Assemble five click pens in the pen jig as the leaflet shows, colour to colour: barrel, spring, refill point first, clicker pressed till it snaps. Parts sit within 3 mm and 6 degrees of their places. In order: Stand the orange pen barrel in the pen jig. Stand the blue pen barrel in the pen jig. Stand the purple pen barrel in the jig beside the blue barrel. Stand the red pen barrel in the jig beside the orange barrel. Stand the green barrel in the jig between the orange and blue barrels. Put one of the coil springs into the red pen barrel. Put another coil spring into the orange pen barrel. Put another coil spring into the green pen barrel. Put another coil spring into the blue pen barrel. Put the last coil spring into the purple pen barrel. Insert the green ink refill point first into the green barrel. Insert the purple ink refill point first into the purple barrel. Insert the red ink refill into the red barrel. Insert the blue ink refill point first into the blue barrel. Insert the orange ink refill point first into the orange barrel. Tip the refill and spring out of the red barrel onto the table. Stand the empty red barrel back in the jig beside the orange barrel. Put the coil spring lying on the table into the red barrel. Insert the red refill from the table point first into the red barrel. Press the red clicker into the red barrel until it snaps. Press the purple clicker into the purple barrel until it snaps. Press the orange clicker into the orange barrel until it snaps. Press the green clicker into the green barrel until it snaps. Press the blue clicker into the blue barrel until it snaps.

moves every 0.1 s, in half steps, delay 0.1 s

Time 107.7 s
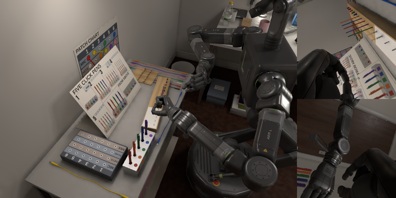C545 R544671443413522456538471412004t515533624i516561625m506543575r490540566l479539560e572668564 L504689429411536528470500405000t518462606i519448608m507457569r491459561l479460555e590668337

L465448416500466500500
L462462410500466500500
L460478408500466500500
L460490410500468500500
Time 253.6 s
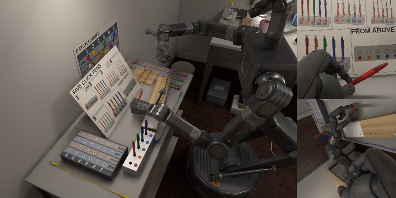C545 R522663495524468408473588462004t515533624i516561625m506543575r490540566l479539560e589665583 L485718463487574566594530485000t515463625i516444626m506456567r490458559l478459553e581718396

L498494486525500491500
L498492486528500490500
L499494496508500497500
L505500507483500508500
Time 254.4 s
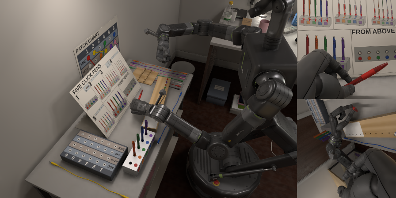C545 R522663495524468408473588462004t515533624i516561625m506543575r490540566l479539560e589665583 L485718463487573567594530486000t515463625i516444626m506456567r490458559l478459553e581718396

hold
hold
L499496494515500494500
L498492488530500488500
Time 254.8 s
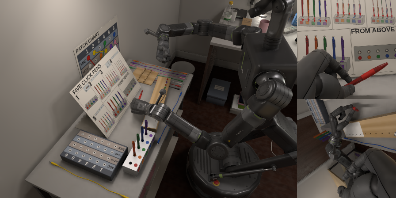C545 R522663495524468408473588462004t515533624i516561625m506543575r490540566l479539560e588665583 L485718463486574566594530485000t515463625i516444626m506456567r490458559l478459553e581718396

L495492481538500485500
L494490483534500487500
L499496494510500497500
L505500507483500508500
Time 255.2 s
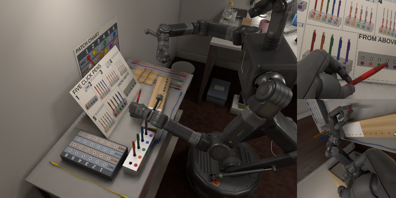C545 R522663495524468408473588462004t515533624i516561625m506543575r490540566l479539560e589665583 L484717461493558581597524492000t515463625i516444626m506456567r490458559l478459553e582718395

L510504515466500515500
L508504515464500515500
L505502509476500511500
L502498502489500505500
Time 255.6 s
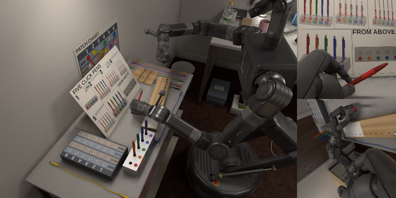C545 R522662495524468408473588462004t515533624i516561625m506543575r490540566l479539560e589665583 L485718463488571569595529487000t515463625i516444626m506456567r490458559l478459553e581718395

hold
hold
L503498496509500495500
L501496492517500492500
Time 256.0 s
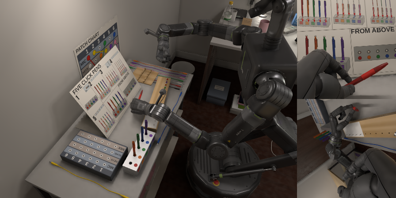C545 R522663495524468408473588462004t515533624i516561625m506543575r490540566l479539560e589665583 L485718463487574566594530485000t515463625i516444626m506456567r490458559l478459553e581718395

L498494488528500488500
L494490483534500487500
L493490481538500485500
L495492481534500487500
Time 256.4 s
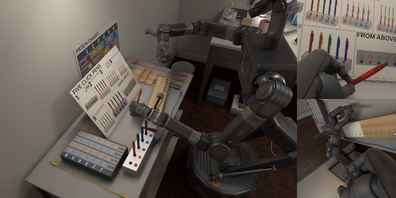C545 R522663495524468408473588462004t515533624i516561625m506543575r490540566l479539560e589665583 L485717462492560579596525491000t515463625i516444626m506456567r490458559l478459553e582718395

L501496494511500495500
L505500509483498508500
L510502517466500515500
L508504515462500515500
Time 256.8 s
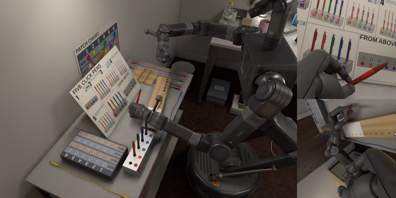C545 R522663495524468408473588462004t515533624i516561625m506543575r490540566l479539560e589665583 L484717461492559580597524492000t515463625i516444626m506456567r490458559l478459553e582718394

L506504513466500513500
L505502509476500511500
L505500505487500506500t500493498
hold
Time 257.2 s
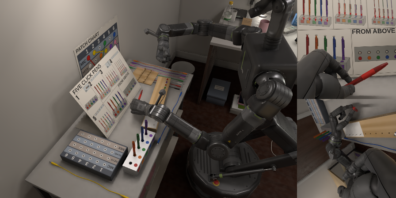C545 R522663495524468408473588462004t515533624i516561625m506543575r490540566l479539560e589665583 L485718463487573567594530486000t515463625i516444626m506456567r490458559l478459553e581717395

hold
hold
L502494502494500503500
L503490505485500506500
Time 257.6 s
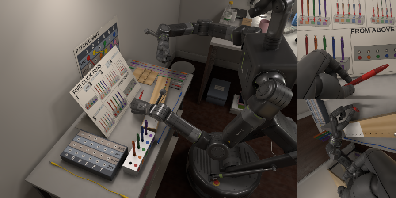C545 R522663495524468408473588462004t515533624i516561625m506543575r490540566l479539560e589665583 L485719463487574566594530485000t515463625i516444626m506456567r490458559l478459553e581717395

L503484506479500509500
L505482507474500511500
L505482509472500510500
L505482509474500511500
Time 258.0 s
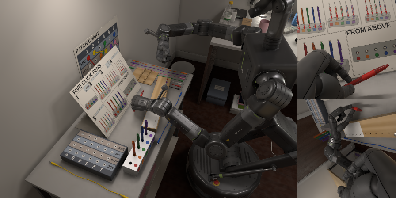C545 R522663495524468408473588462004t515533624i516561625m506543575r490540566l479539560e589665583 L486717464482581556593533481000t515463625i516444626m506456567r490458559l478459553e579716396

L505480507474500511500
L505472505474498513500
L505450497476488515500
L506426489479480517500
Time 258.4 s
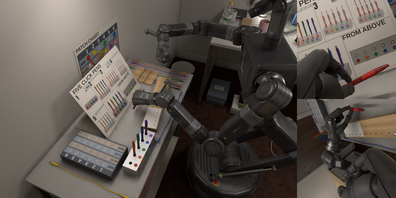C545 R522663495524468408473588462004t515533624i516561625m506543575r490540566l479539560e589665583 L486712465474589538590537475000t515463625i516444626m506456567r490458559l478459553e576715397

L505402478481472518500
L504398468483470518500e468474514
L498404453485466518500e465470503
L495416437486464516500
